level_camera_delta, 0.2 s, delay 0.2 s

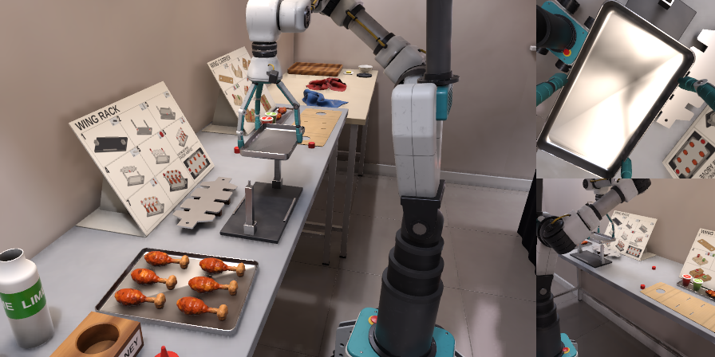R -7 373 1044, 1 100 1, -96 1 26, 152, tips 0 -88 199, 69 41 201, -67 40 201. Base. Camera 1399, 0 43 90, 100 0 0

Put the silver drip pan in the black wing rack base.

R477499425499500500485t500516503i499490501m502489501 B500500500
